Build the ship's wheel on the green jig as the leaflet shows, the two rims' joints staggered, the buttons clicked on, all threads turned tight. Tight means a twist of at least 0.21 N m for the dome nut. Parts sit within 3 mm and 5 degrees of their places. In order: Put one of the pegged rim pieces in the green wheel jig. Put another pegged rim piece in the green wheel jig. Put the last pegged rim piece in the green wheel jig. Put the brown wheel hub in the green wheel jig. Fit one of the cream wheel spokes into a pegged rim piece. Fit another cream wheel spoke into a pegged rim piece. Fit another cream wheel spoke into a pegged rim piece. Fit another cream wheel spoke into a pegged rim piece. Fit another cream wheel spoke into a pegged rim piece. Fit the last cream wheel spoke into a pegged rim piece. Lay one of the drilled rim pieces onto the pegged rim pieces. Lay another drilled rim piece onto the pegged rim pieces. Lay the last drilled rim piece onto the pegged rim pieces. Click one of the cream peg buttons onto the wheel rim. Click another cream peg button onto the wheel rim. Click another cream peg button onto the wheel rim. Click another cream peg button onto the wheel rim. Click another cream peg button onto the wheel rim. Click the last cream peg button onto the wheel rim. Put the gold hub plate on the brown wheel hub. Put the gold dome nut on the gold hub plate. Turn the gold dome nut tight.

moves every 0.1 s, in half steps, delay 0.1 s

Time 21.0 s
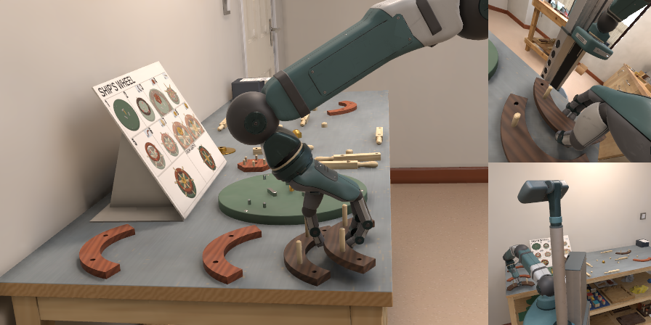C515 R527591489500599515599502488030t515523624i524567625m507568625e582505489

R531466550524546521500
R534486553526552520500
R532494554526556520500
R532496554524558521500
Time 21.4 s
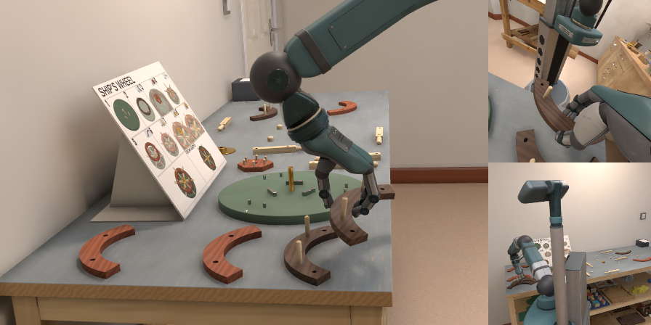C515 R532585499494595531590519461029t515523624i524567625m507568625e588493493

R532496554521558519500
R530496554519558518500
R528496555519558518500
R528496555517558518500
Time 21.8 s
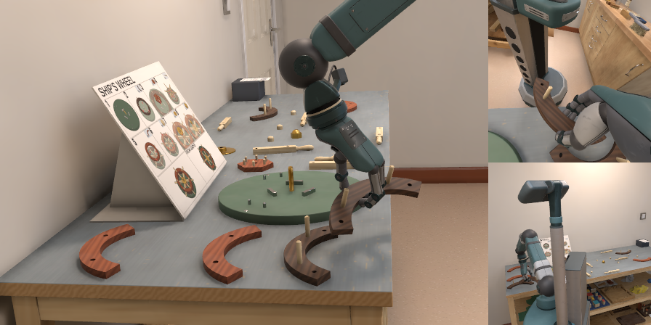C515 R539584511497588548563539433029t515523624i524567625m507568625e596483499

R528494553515558519500
R528496553515560517500
R528496553512560515500
R526496553512560515500
